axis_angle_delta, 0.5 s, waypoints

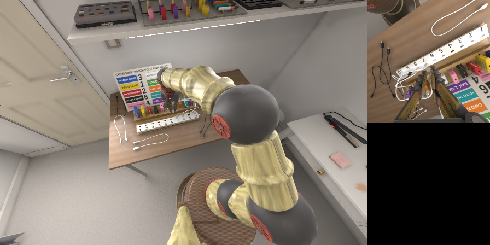R 529 266 182, 12 -3 -99, 17 99 -1, 11. Base. Camera 43 195 826, 51 0 -86, 1 -100 0

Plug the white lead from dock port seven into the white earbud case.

position: 8.4 5.0 -2.8; rotation: 0.03 -0.38 0.93 23.2; gripper: 0.2
base: 0.0 0.0 0.0
